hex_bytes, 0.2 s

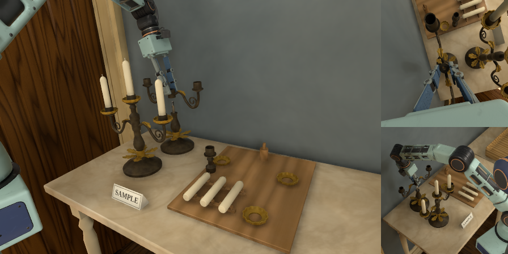R -88 193 885, 24 96 -17, -57 0 -82, 27. Camera 428, -3 37 93, 100 8 0

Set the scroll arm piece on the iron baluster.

7FF800800800800800FFF
